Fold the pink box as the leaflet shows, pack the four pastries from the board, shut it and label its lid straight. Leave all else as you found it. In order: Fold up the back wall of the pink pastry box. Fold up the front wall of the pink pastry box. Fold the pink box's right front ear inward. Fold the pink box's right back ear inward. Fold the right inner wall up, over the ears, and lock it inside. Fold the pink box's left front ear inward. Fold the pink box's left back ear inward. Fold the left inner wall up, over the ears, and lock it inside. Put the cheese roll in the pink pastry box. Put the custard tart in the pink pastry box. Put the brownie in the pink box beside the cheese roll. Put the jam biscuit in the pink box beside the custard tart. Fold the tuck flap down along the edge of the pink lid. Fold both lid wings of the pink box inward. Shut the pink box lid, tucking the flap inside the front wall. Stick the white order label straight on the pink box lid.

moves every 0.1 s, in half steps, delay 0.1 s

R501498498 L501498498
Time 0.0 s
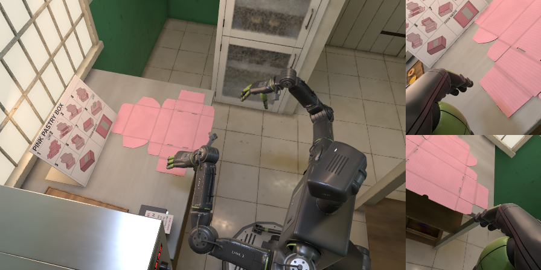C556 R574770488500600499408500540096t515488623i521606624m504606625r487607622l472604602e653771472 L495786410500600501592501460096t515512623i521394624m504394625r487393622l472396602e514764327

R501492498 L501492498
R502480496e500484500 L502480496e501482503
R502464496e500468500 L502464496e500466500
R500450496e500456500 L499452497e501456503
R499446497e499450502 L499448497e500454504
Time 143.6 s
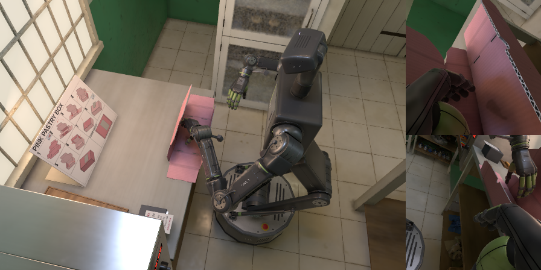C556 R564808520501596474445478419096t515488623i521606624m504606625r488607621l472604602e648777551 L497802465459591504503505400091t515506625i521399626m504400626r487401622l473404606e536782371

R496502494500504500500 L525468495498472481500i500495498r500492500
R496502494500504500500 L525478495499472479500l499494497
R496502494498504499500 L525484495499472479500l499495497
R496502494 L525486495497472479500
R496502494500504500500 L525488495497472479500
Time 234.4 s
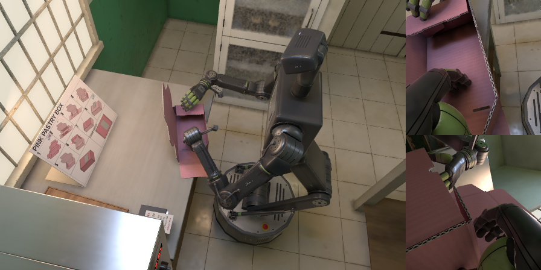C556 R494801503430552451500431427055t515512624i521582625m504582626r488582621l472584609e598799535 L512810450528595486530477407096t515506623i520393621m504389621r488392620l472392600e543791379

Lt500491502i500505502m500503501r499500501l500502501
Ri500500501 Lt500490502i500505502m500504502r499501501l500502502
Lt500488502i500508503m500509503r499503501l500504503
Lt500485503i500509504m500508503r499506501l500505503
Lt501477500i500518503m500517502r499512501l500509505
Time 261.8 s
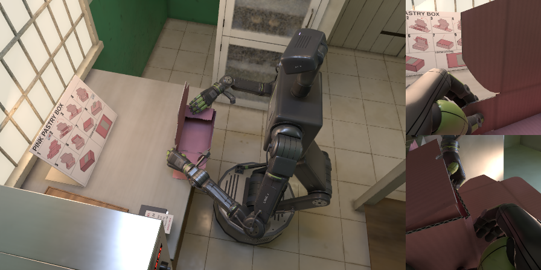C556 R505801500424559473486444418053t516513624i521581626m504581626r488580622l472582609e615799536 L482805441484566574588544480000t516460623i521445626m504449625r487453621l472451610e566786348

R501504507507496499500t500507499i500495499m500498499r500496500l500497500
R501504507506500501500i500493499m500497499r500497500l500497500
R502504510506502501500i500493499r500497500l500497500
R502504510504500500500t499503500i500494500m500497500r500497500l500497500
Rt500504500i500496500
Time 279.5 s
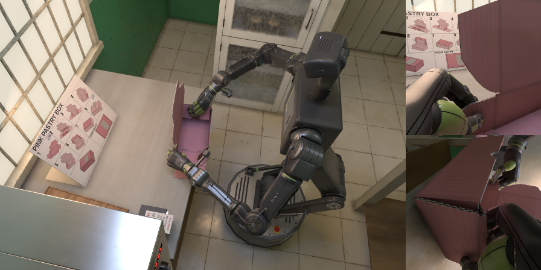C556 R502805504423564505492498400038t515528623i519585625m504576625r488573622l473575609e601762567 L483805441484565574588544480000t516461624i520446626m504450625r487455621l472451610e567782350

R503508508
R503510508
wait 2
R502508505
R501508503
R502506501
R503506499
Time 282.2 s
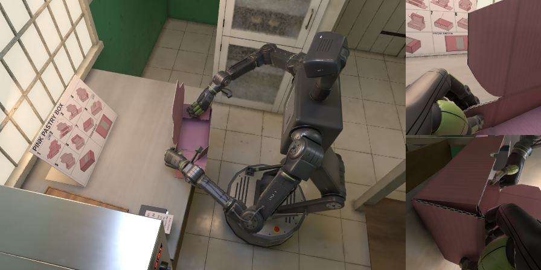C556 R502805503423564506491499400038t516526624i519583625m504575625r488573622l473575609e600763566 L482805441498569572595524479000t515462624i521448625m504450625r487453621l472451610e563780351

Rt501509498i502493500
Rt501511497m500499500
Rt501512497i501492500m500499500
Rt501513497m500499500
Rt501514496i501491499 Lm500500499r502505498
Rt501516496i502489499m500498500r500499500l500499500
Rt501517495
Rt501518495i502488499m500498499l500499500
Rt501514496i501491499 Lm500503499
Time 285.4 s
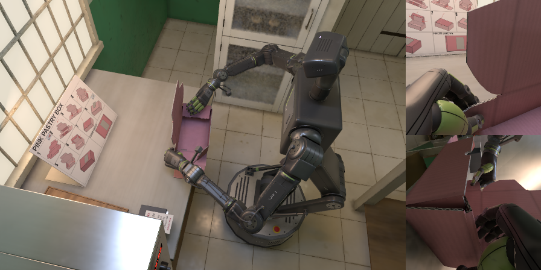C556 R502804504427568489491474404051t515517624i521588625m504579625r488580622l473582609e603764567 L481805441498569572595524479000t516462624i521447625m504450624r488455621l472451610e563780351

R501502494508500502500t500506499i500496500m500496499r500497500l500498500
R502502492508500502500t500505499i500496500m500497500r500496500l500497500
R504504493t500503500i500496500m500497500
R504506496509502500500t500504500i500496500m500497500r500497500l500497500
R503506495520500501500t501506500i500496500m500497500
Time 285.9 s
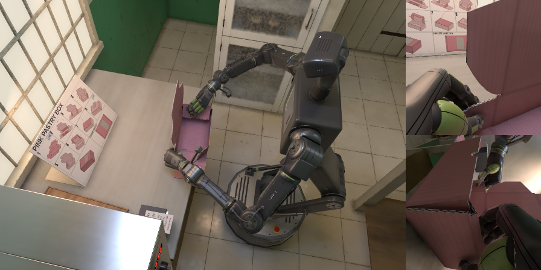C556 R502805502427568494490481402041t515523624i520584625m504574625r488576622l473578609e601762567 L481805441498569572595524479000t516462624i521447625m504450624r488455621l472451610e563780351

R502504496521500502500t501507499i500495500m500497500r500498500l500497500e483482503
R502506496514500503500t501508499i500494500m500497500r500497500
R503508499512500504500t501509498i500493499m500496499l500497500
R503514499515500505500t501510498i500493499m500496499r500497500
R503512499512500506500t502510497i500493499m500495499r500497500l500497500
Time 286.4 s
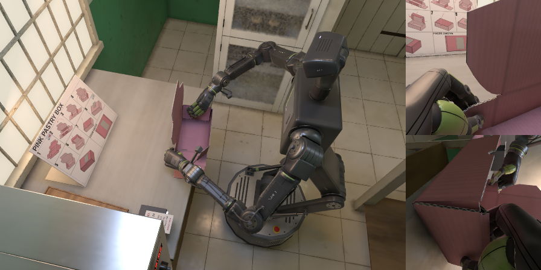C556 R502807502425565505491497400029t515529623i520578625m504570624r488572622l473574609e599761567 L481805441498569572595524479000t516462624i521447625m504450624r488455621l472451610e563780351

R503504499507500504500t502510498i500494500m500495500l500497500
R504498502t503511498i500495500m500495500r500498500
R504496502t503512497i500495500m500495499r500498500l500498500
R502494505t503514496i500494499m500494498r500497500l500497500
R502492510t503514496i500494499m500493498r500496500l500496500
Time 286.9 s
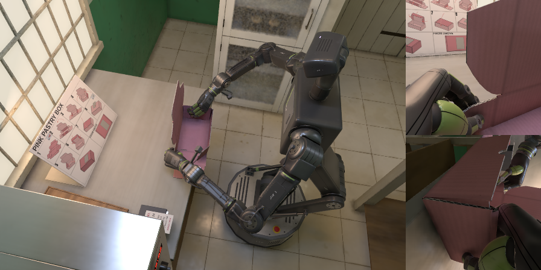C556 R502808503424564507491500400018t516535622i520571625m504565624r488568622l473570609e600761567 L481805441498569572595524479000t516462624i521447625m504450624r488455621l472451610e563780351

R502492510t502513496i500494499m500493498
R500492504t501511496i500494499m501491498l500498500
R500492500t501511496i500493499m501490497r499498500l500498500
Rt501513496m501489497
R502494501t501515494i500493498m500489496r500498500l500498500
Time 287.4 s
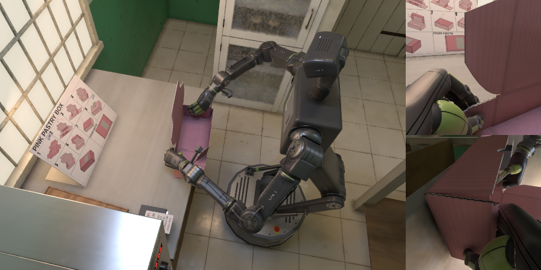C556 R502807504424564507491500400011t516539622i521567624m505564625r487564622l473566609e600760568 L481805441498569572595524479000t516462624i521447625m504450624r488455621l472451610e563780351

R502496501t502517493i500493498m500489496r500498500l500498500
Rt502518493i500492498m500487495r500498500l500498500
Rt502518492
R503500499t503519492i500491498m500486495r500498500l500499500
Rt503521490i500491497m500486494l500499500
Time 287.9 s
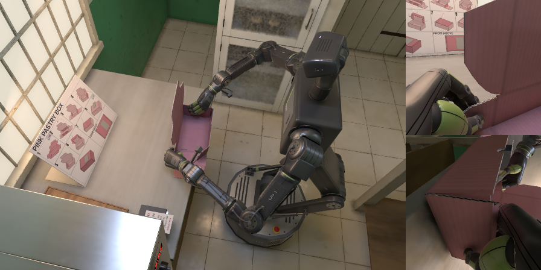C556 R502807505424564507491500400008t515540622i521565624m504563625r487562622l473564609e600760568 L481805441498569572595524479000t516462624i521447625m504450624r488455621l472451610e563780351

hold
Rt503523489i499490497m501485494r501495498l500498500
Rt504524489i499489497m501485493r501494498
Rt504525488m501484493l500499500
R500500500t504526487i500489497m501484493
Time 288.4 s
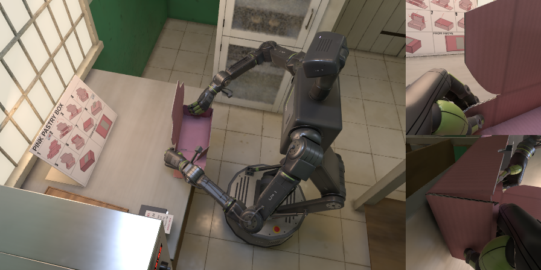C556 R502807505424564507491500400007t515541622i520564624m503562625r488561622l472562609e600760568 L481805441498569572595524479000t516462624i521447625m504450624r488455621l472451610e563780351

R500504500t504527486i500488496m501483492
R501504498t505528486
R503504499t505529485i500488496
R503502499 Li499510496m501503498
R501502498 Lt499493498i499505498m500501499r500501499
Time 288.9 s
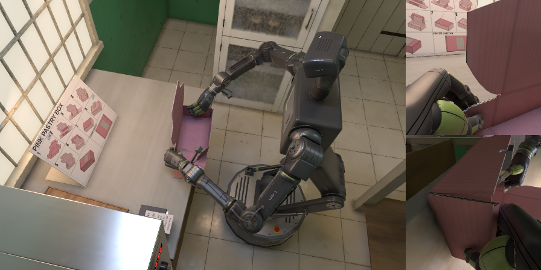C556 R502808505424564507491500400006t515541622i521563624m503561625r488560622l472562609e600760568 L481805441498569572595524479000t516462624i521447625m504451624r488455621l472451610e563780351

Lt499500500i500501500m499500500r500500501
R502502496 Lt500502500i500498500m499497500r500498500l500498500
Lt500504500i500496500m500495500r500495500l500495500
Lr500497499
Lr500497500
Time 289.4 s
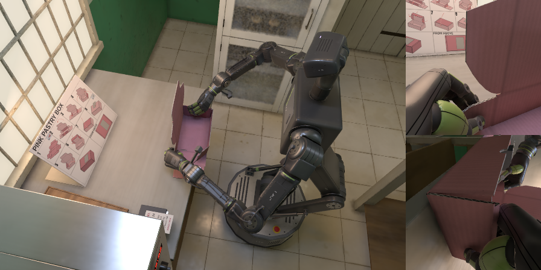C556 R502808504424564507491500400006t515541622i521563624m503561625r488560622l472562609e600760567 L481806441498569572595524479006t516466624i521443626m503446624r488451621l472447609e563780351

Lt500499500
Rm502483492r500495498
Lt500502500i500496500m500493501r500492500l500492500
hold
Lt499503500i500496500r500491500l500494500
Lr499493501l500495500
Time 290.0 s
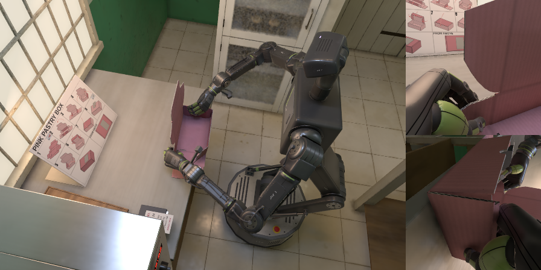C556 R502808504423564507491500400006t515541622i521563624m505561625r487560621l472562609e600760567 L481805441498569572595524479013t516467624i521439626m503439625r488444621l472439610e563780351

L504492493t500511500i500489499m500489500r500487501l501490500
Rm500482491 L505482482t500523501i500478500m501482501r500475501l499479501
L504476475t500532500i500468500m501469500r500468500l499471498
L503476472t500530500i500469500m500465500r500471501l499473494
L505474473t500522499m500475500r500480499l500480492
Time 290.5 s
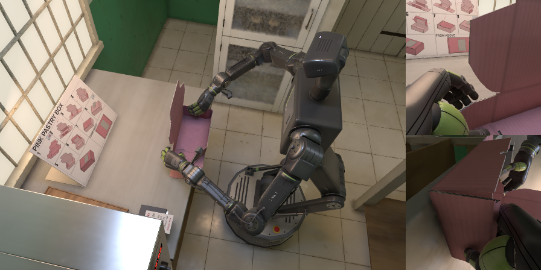C556 R502808504424564507491500400006t515541622i521563624m503561625r487560621l472562609e600760567 L482802437498569572595524479068t515494625i521410626m504413626r488411622l471411609e564777347

L508474475498502499500t500513498i500490498m500487499r500489499
L516474481494504499500r500493499l500493497
L525474490487506500500l499495497
L532478498480508499500
L536480505478510500500l500498499
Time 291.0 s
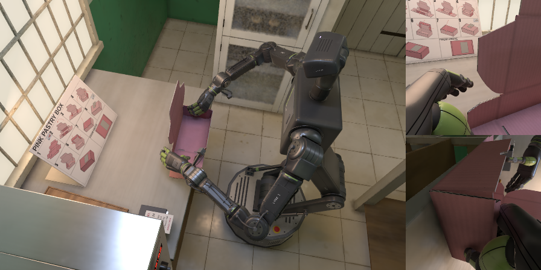C556 R502808504424564507491500400006t515541622i521563624m502561625r487560621l472562609e600760567 L486796432501574567594522474096t515512623i521395624m504394625r488394622l472397603e564772341

Rm502482490r501495498 L537482507476512499500l501500500
L538484508477512497500l501500500
L538482506479510498500
L538482506479510498500l499499500
L538482508476512499500
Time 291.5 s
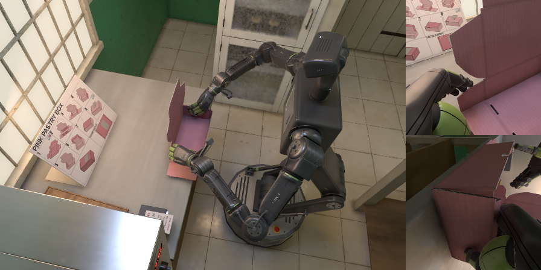C556 R502808504424564507491500400005t515541622i521563624m500560624r487558621l472562609e600760567 L496792433508587549591514462096t515513623i521394624m504394625r488393622l473396602e561767340

Rt504527486m505482490 L538482508476512499500
L542484515476512499500
L545484523471516499500
L544490541470520501500
L539498565471522503500
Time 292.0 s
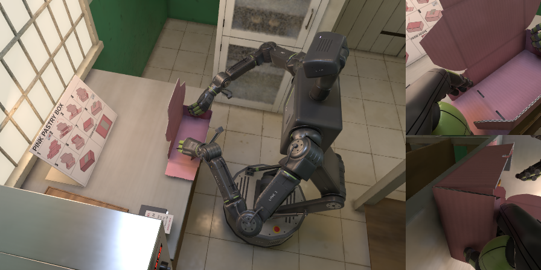C556 R502808504423564507491500400005t516541622i521563624m503560625r488558621l472562609e600760567 L508789437513596525586502448096t515513623i521394624m504394625r488393622l472397603e552765347

L533508584472526506500
L528512595474528507500
L532516597477524506500
L538518593478516507500
L540530572486502506500
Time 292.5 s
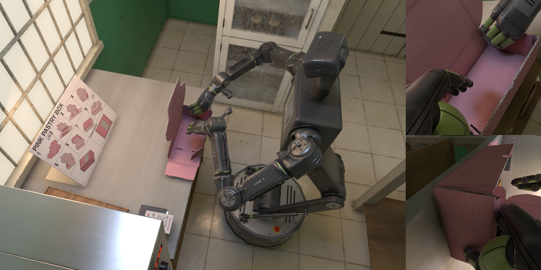C556 R502808504423564507491500400005t516542622i521563624m503560625r488558621l472562609e600760567 L517792459510599497572491431096t515513623i521394624m504394625r488393622l472397603e538768375

R503502499 L537550537496484504500
L528568512501478503500e523536512
Rt502526487r500497499 L513578502502484501500e526534497
L502570501502492501500e522528496
L500550500
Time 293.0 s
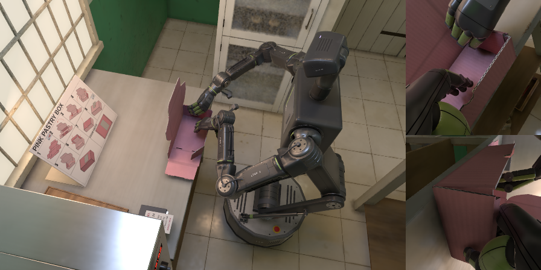C556 R502808504423564507491500400005t516542622i521563624m503560625r488558621l472562609e600760567 L523809467508599494580490441096t515513623i521394624m504394625r488393622l472397603e543776381

L499526497500506500500
L498516490496516498500
Rm502480489 L494512486496524496500
L492512485495528493500m501498502
Rm500481489 L494510486493528492500m500497502
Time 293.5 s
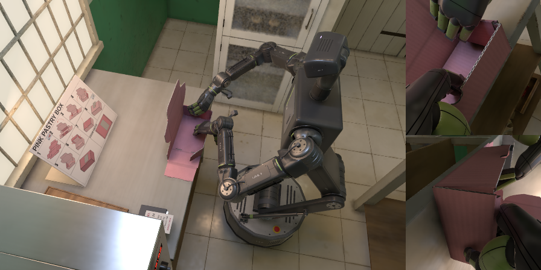C556 R502808504423564507491500400005t516542622i521563624m507560625r487559621l472562609e600760567 L521813467505600494572492431096t515513623i521394624m504396624r488393622l472397603e542775377

Rm496483491 L495510484493526492500
L494512486494526490500m500496501
L494512486491526491500m501496501
Ri499489496m501481489r501496498 L496512487493520492500m501495501
L500514491495510493500
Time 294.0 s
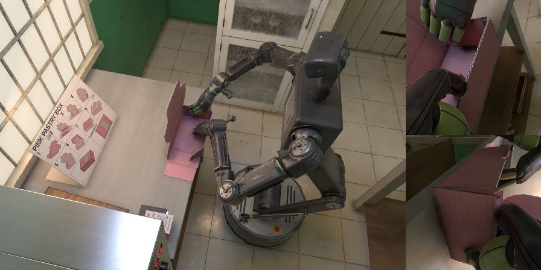C556 R502808504423564507491500400005t515542622i521563624m502560625r487559621l472562609e600761567 L519812464505599490553489416096t515513623i521394624m504395625r488393622l472397603e540771373

hold
Rm498482490
Lm500495500
R504502497499504497500t501514494i500495498m498491495r500498499
R505502491499508497500t500499500i500499500m500499500r500499500 L504514496492502494500
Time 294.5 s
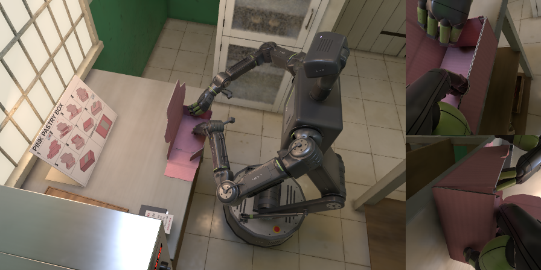C556 R502808504424564508489500401005t516541622i521562624m507560624r488559621l472562609e600761567 L519812464505599491551489415096t515513623i521394624m504395626r488393622l472397603e541771373

R505500487500510500500i500501500m501501500r500501500l500501500 L501514494492506494500
R503500486500510500500m501500500 L497514492492512494500m501495500
R500502487500512500500t501502499i500502500m501502500r500503500l500503500 L496514489492518494500m501494500
R500502487500512500500t501503499i500502500r500503500l500503500 L496514489492520494500
R497502487498508499500t501496499i500507500m499505500r500507500l500507500 L496514491494520495500
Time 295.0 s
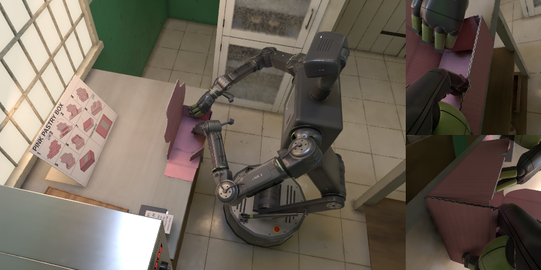C556 R503808502425564516479500402016t514533624i521565624m508563625r488561621l472564609e601768564 L517812463504599488541488410096t515513623i521394624m504394625r488393622l472397603e539769372

R497502487498504499500t502495500i500508501r500506501 L496514491494520495500
R498502490t502495500i500508501m497503500r500505501 L496514491492520494500m501494500
Rt502497500i500506501 L496514491492520494500
Rt501502500i500502500m498501500r500498500l500498500 L496514491491520495500
Rt501510498i500495499m499499499 L496514491491520495500
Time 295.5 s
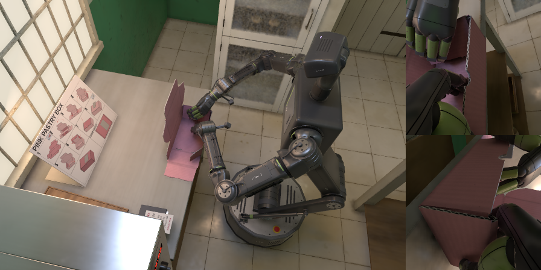C556 R502808500426565517478500403033t515524624i521575626m505567625r488567622l472569609e601770562 L515812461502599487524487404096t515513623i521394624m504393625r488393622l472397603e538767372

Rt501520496i500488498m499496499 L497514492494516495500
R501500498t503530491i499483497m500493498l500499500 L501514494494510495500m501496500
Rt503530489i499485496m500494498 Lt499499500
Rt503524492i500489498r500499500l500498500 Lm502497501
Rt502516495i500493498m500498499
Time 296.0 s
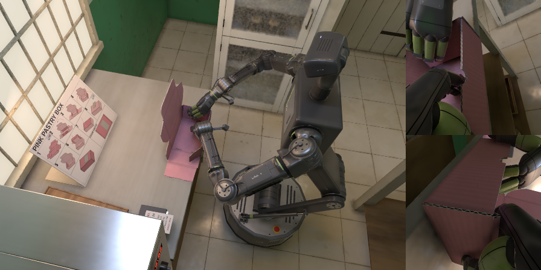C556 R502809501426565517477500403020t514531624i521568625m504564624r488564621l472566609e601770562 L514812461501599487517487402096t516512623i521394624m504392625r488393622l472397603e538766372

Rt502515496i500494499 Lm502498501
R500496496t502516495m500498500 Lm502499501
R502496501t503520493i500491498m500497499
R501494503t505532486i500484495m500493498 Lt498501500
R503492504t505535484i500481494m500491497 Lm501500501
R504490506t505535483i499480493m500489496r500499500l500499500 Lt497501499
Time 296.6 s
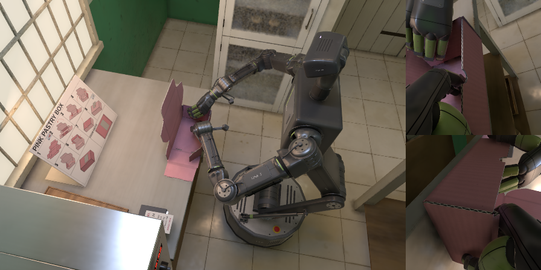C556 R502808502426565517477500403017t515534623i522569625m504564624r488564621l472566609e601769563 L514812461501599487517487402096t516513623i521394624m504392625r488393622l472397603e538766372

R504488509t504533484i499479493m501488496r500498500l500498500 Lt497499500m501501501
R503488508i499478493m501487495
R500488504t503532484r500498500l500498500
R499488502m500486494 Lt500499500m500503502
R500486500 Lm500504502
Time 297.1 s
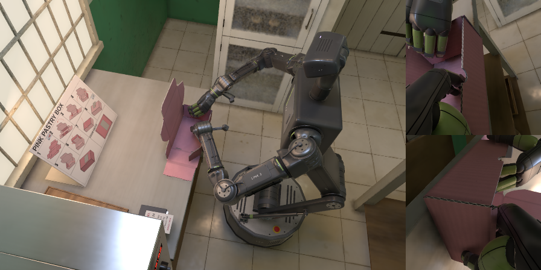C556 R503808503426565517478500402016t517536623i523569625m504564625r488561621l472563609e602767564 L514812461501599487517487402096t514512623i521394624m505390625r488393622l472397603e538766372

Lt500499500m500505502
Lt500499500m500505502
Lt500499500m500506502
Rt500531484i497477492 Lt500499500
Lt501498500m499507502
Lt501498500
R499494502 Lm500508503
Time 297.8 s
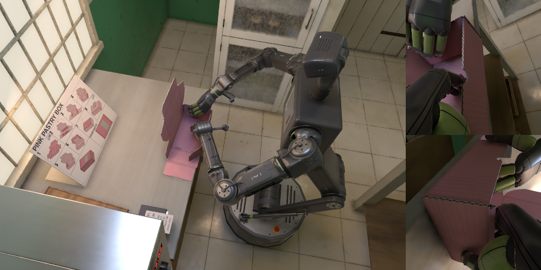C556 R503807503426565516478500402015t517536623i520568625m504564625r488561621l472563609e602767565 L514811462501599488516488402096t516509623i521394624m504391624r488393622l472397603e538766372

Lm500508503
Rt499531484i500479493
Lt499500500m500509503
hold
Lt498499500m500510502
Rt498531485m501486494 Lm500510502
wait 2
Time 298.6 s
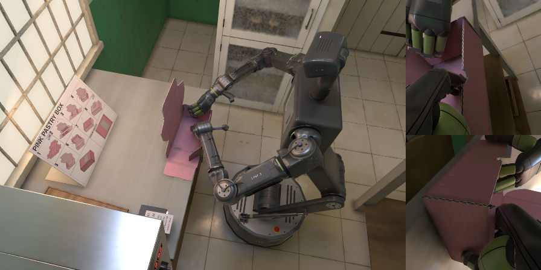C556 R503807503426565516478499402015t517536623i521568625m504564625r488561621l472563609e602767565 L514812462501599488516488402096t515508623i521394624m504392625r488393622l472397603e538766372

R502492501 Lm501511503
Rt497531485
hold
Lm500512502
Rt496530484
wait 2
Lm500512503
Lm500513503
Lt500500501
Rt495530485m500485493
Lt500499500
Lt500498500
Lm501514503
hold
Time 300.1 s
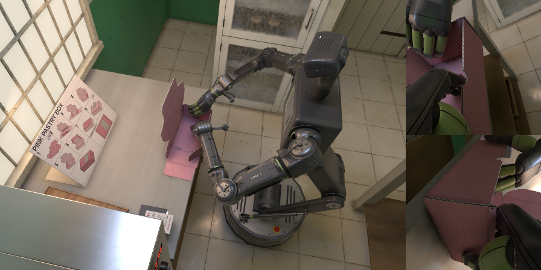C556 R503807503426565516478499402015t516536623i520568625m504564625r488561621l472563609e602767565 L514811462501599488516488402096t516508623i521394624m504393625r488393622l472397603e538766372

L504516488
hold
Lm501514502
Rt495530485
Lt499499500
Lm501515502
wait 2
Rt494529485 Lm500512503
hold
Lm500509503
Rm501484492 Lt498500500
Lm500508502
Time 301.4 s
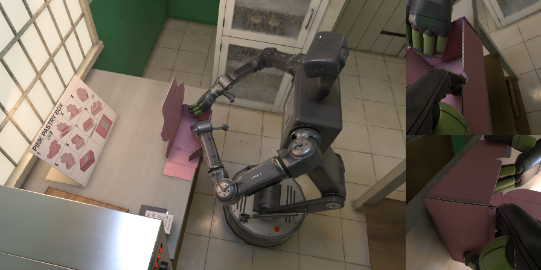C556 R503807503426565516478499403015t514536623i520568625m503564625r488561621l472563609e602767564 L514811462501599488516488402096t515507623i521394624m504397626r488393622l472397603e538766372

Lm500507502
hold
Lm500506502
Lm500505502
hold
Lm500504502
Lm500503502
hold
Lt499500500m500502501
hold
Lm500501501
hold
Lm500501502
Lt500500501
Lm500500502
Lt500499500
Lt499500499
Lm500500501
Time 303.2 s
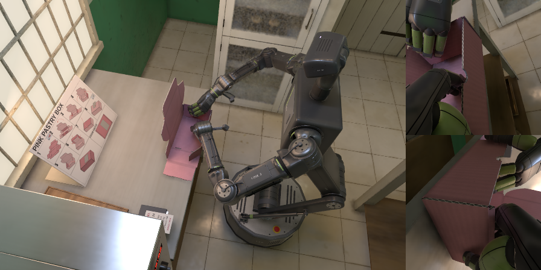C556 R503807503426565517478499403015t514536623i520568625m503564625r488561621l472563609e602767564 L514811461501599488517488402096t516507624i521394624m504395626r488393622l472397603e538766372

hold
Lt499500500
Rt495529486m502483492 Lm500499501
hold
hold
hold
R502494501502500501500 Lm500499501
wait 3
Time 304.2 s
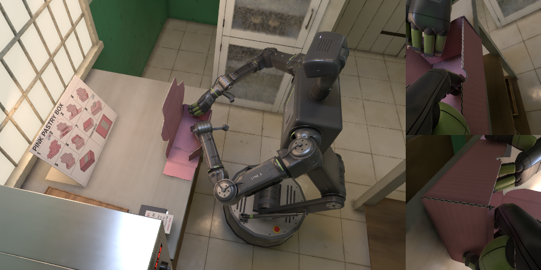C556 R503807503426565517477499403015t514536624i520567625m505564625r488561621l472563609e602767564 L514811461501599487516487402096t516507623i521394624m504394625r488393622l472397603e538766372

hold
Lm499499501
hold
hold
hold
Lt500499500
hold
hold
hold
Lt500501500
Lm500498502
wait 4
Lm499498500
Rt496529486m499483491 Lt501500500
hold
R503496499
R503498499 Lm500499501
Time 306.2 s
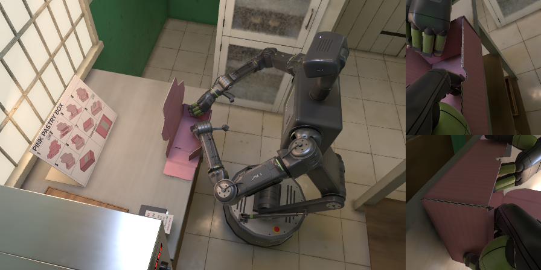C556 R503807504426565517477499403015t513535624i520567625m503563624r488561621l472563609e602767564 L514811461501599487516487402096t517507623i521394624m504393625r488393622l472397603e538766372

R501500498 Lt499503500
R503502499 Lt499505500m500500501
R503502499 Lt499504500
R503502499
R503502499
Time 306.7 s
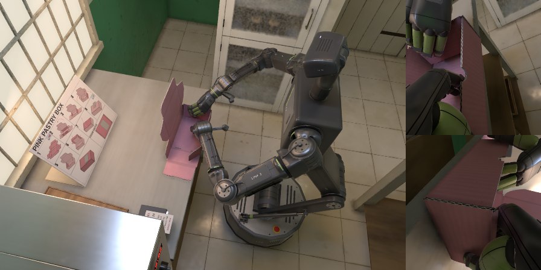C556 R503808504425564517477499403014t513535623i520567625m503563624r488561621l472563609e602768564 L514812461501599487516487402096t516513623i521394624m504392625r488393622l472397603e538766372

R502504496 Lt499500500
Lm500501502
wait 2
R502504496 Lm500501502
R502506496 L505514494491498495500t500499500
Rt499531486 L511512496493484496500m500501501
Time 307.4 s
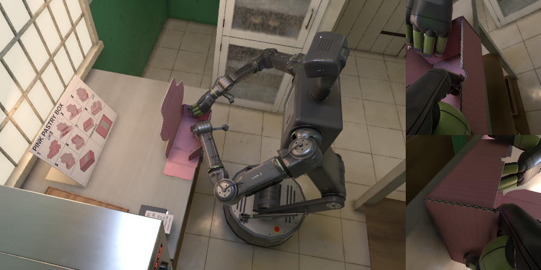C556 R503808503425564517477499403014t512535624i520566625m503562624r488561621l472563609e602768564 L514811461501599487517487402096t515513623i521394624m504393626r488393622l472397603e538766372

R502506496 L515510501495470497500m500502501
L517506502496464498500
L519500503496464498500t500501500
L516490504498464499500e501504507
L515472501500466500500
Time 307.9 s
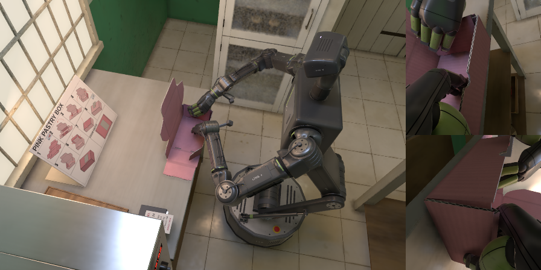C556 R503808503425564517477499403014t512534624i520566625m503562624r488561621l472563609e602768564 L518811463505599489544488411096t515512623i521394624m504393626r488393622l472397603e540769372

L511436496500478500500m500500499
L503410486501490498500t500495501i500505501m500504499r500505500l500504502
L484410465506490496500
L467428445514484494500t500490501i500509500m500509499r500510500l500507504
L452454431522480491500t500486501i500512500m500511500r500512500l500512504
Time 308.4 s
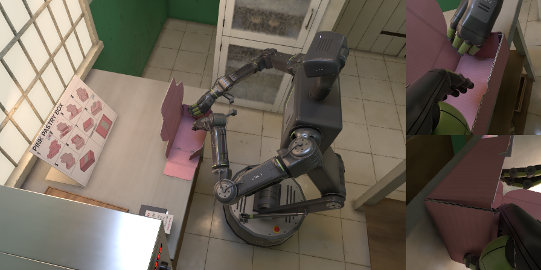C556 R503808503425564517477499403014t512534624i520566625m503562624r488561621l472563609e602768564 L517793458508599494559490420094t515508624i521400625m504398626r488398622l473402606e538762366

L444474425525476490500t500487500i500512500m500512500r500512500l500511503
L440488433524474488500t500489500i500513500m500512500r500512500l500511502
L441496448522476487500t500489500i500512500m500512500r500512500l500511500
L443504467521476486500t500488500i500512500m500512500r500512500l500504500
L444510478520474483500t500490500i500505500m500510500r500505500l500503500
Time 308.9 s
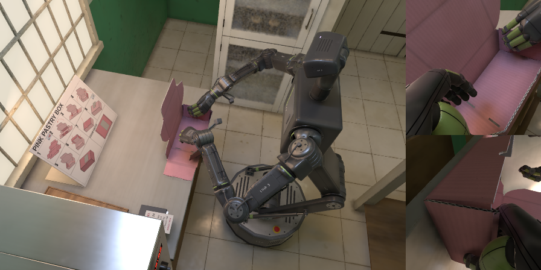C556 R503808503425564517477499403014t512534624i520566625m503562624r488561621l472563609e602768564 L502788442518597519575499434055t515489625i521420625m504417625r488418622l473421609e546762351

L446514484521474481500t500497500i500504500m500505500r500505500l500502500
Rt500531485i501482494 L446516486520474483500t500498500m500503500
L447516489518474482500t500495499i500505499
L447514489518474482500t500498500i500501500
L447516489520476483500
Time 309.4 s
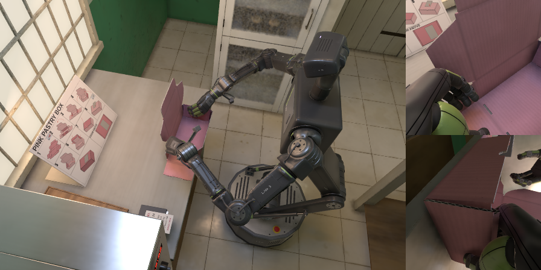C556 R502808503425564517477499403014t512534624i521566625m503562624r488561621l472563609e602768564 L486792439527587542588495454038t515480624i521427625m504426625r488425622l473423609e546765354

L448518487520476483500
L447518489518474482500e493506519
L451518491518474482500t500499500r500502500l500502500
L468522506513482487500t500494499i500503500m500502500
L486528518508490493500t500497500m500503500r500503500l500503500
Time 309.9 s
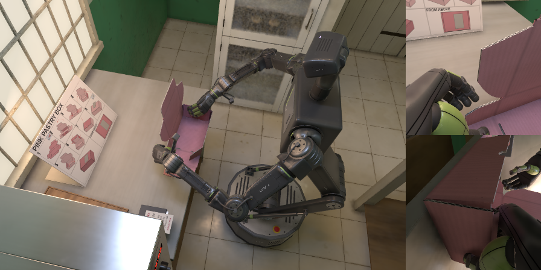C556 R502808503425564517477499403014t512535624i521566625m503562624r488561621l472563609e602768564 L472796438528572563595486473039t515480625i521426625m504426625r488426622l473424609e545768359

L499526524t500491498i500505499m500503499
Rt501531485m502486492 L505524525500498500500t500499500i500502500m500503500r500503500l500503500
L508522524t500493499i500504500m500502500
L509520522t500502501i500500501
L506512514t500494499i500503499m500502499
